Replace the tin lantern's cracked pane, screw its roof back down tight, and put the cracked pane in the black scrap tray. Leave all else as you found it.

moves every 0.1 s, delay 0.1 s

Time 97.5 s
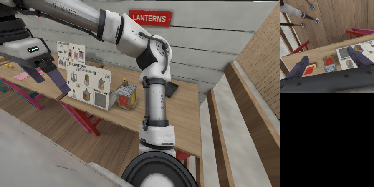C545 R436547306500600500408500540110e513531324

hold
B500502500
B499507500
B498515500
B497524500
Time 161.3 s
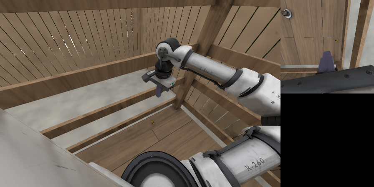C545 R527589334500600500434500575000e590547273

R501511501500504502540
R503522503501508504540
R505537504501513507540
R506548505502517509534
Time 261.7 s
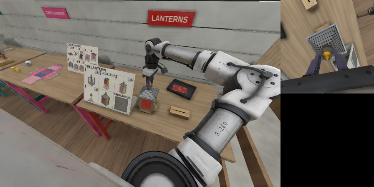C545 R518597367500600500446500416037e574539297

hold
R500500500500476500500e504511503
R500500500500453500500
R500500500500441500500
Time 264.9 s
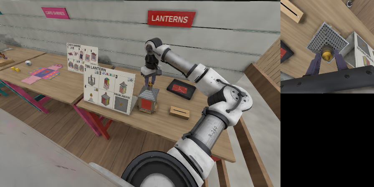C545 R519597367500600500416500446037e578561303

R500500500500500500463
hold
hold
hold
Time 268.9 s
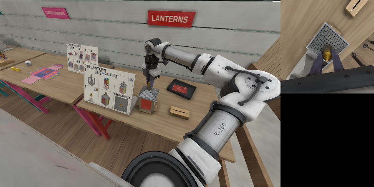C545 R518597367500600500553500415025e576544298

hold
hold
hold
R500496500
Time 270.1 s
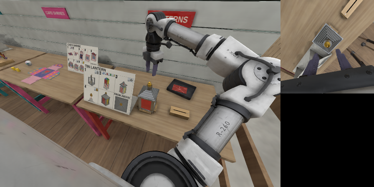C545 R519573367500600500553500415048e571535297

R500492500
hold
hold
hold
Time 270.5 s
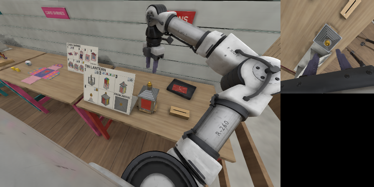C545 R518570367500600500553500415048e571535297

hold
hold
hold
hold
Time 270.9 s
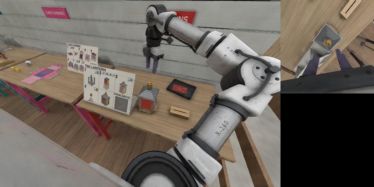C545 R518570367500600500553500415048e571535297

hold
hold
hold
hold
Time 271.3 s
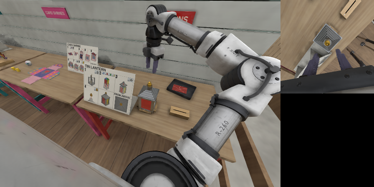C545 R518570367500600500553500415048e571535297

done
